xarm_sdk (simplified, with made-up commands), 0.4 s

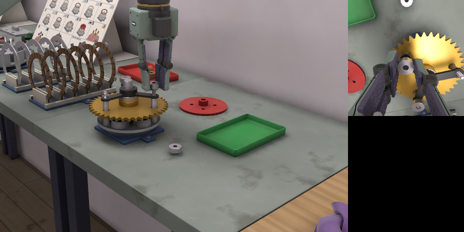R 536 -341 121, 0 0 -100, -89 45 0, 23. Base. Camera -193 -908 417, 76 53 -38, 58 -81 1
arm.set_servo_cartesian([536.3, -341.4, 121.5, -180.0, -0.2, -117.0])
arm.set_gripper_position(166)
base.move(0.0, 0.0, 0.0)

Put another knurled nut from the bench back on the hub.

arm.set_servo_cartesian([536.2, -341.4, 111.6, -180.1, -0.2, -119.0])
arm.set_gripper_position(103)
base.move(0.0, -0.1, 0.0)
